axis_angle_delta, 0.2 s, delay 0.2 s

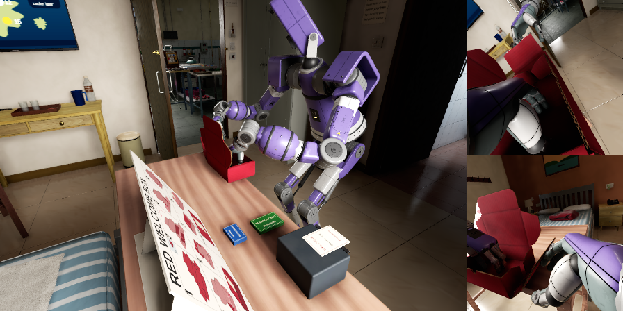R 478 -200 831, 0 73 -68, 98 13 15, 46, tips 15 17 125, 24 77 125, 6 77 126, -10 40 66. L 510 31 777, 6 0 -100, -14 99 -1, 56, tips 15 -11 124, 24 -82 125, 6 -82 125, -10 -40 66. Base. Camera 906 816 1254, -41 -81 -43, -89 46 -2

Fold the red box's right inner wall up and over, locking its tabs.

right position: 0.9 0.6 0.6; rotation: -0.41 -0.59 0.70 18.8; gripper: 4.7; thumb: 0.0 0.0 0.0; index: 0.0 0.2 0.0; ring: 0.0 0.0 0.0
left position: -0.1 0.4 -1.5; rotation: 0.94 0.31 -0.16 1.3; gripper: 5.7; thumb: 0.0 0.1 0.0; index: 0.0 0.1 0.1; middle: 0.0 0.0 0.0; ring: 0.0 0.0 -0.1
base: 0.0 0.0 0.0
